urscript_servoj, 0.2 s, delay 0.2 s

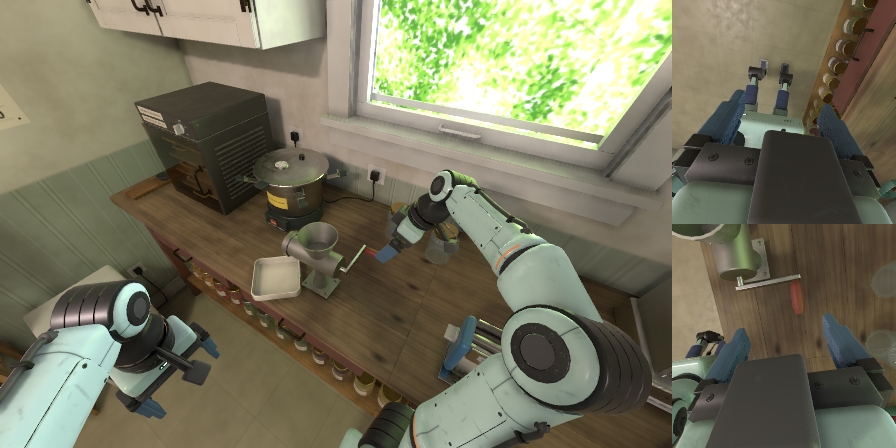R joints 9 -28 -41 98 -3 68 -58, 124 -523 230, 42 0 -91, 1 -100 0, 94. L joints -48 22 -1 82 -19 86 49, 293 -53 227, 0 0 -100, 0 -100 0, 94. Torso joints 288. Camera 1 -70 717, 39 -62 -68, -84 -54 0
servoj([0.1490, -0.4837, -0.7117, 1.7119, -0.0585, 1.1845, -1.0076]) # right
rq_move(0) # right
servoj([-0.8394, 0.3781, -0.0108, 1.4306, -0.3362, 1.5023, 0.8557]) # left
rq_move(0) # left
set_torso([0.288])

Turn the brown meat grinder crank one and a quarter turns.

servoj([0.0930, -0.4277, -0.8034, 1.7308, -0.0256, 1.1059, -1.0522]) # right
servoj([-0.8395, 0.3801, -0.0109, 1.4283, -0.3362, 1.5031, 0.8556]) # left
